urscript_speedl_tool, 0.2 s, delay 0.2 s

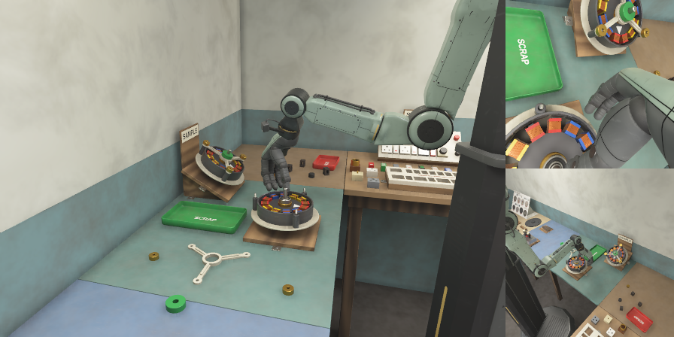R 73 396 1009, 11 95 -29, -42 31 85, 74, tips 20 0 148, 27 93 150, 5 94 150, -16 94 146. Base. Camera 512, 0 32 95, 100 0 0

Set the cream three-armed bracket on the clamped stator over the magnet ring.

speedl(in_tool([0.000, 0.000, 0.000, 0.00, 0.00, 0.00]), a=5)
rq_move(112)
set_thumb([-0.003, 0.015, 0.000])
set_index([0.000, 0.000, 0.000])
set_middle([0.000, 0.000, 0.000])
set_ring([0.000, 0.000, 0.000])
set_base([0.000, 0.000, 0.00])
